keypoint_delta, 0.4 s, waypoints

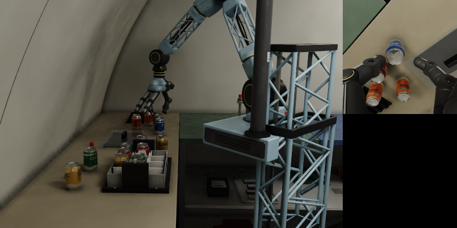R -65 380 1798, -2 100 -3, -73 -3 -69, 55, tips 0 -41 175, 30 124 157, 0 38 178, -30 124 157. Base. Camera 1362, 0 22 98, 100 0 0

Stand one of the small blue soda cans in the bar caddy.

R503500512503499505497499499t500500500i500500500m500500500r500499500 B500500500
